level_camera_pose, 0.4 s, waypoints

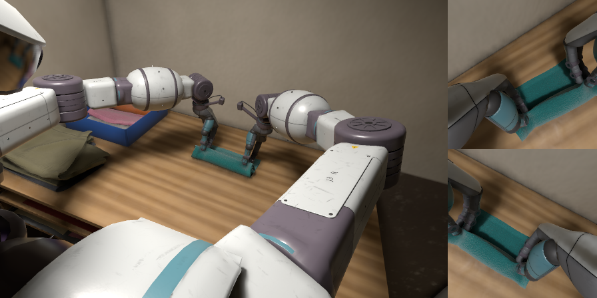R 144 637 819, -29 85 -43, 31 51 80, 0, tips 22 45 153, 30 65 155, 6 64 154. L -23 637 893, -12 85 -50, -37 -51 -78, 0, tips 22 -44 153, 29 -65 154, 6 -62 154. Base. Camera 683, 5 58 81, 100 -9 0
R536659455471585457531551580000t500500500i500500500m500500500 L494659473488585450463449422000t500500500i500500500m500500500 B500500500

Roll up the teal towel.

R536661456469583454532555578000t501513496i499493497m500497499 L495661474487583446465445424000t501489497i500506498m500502499
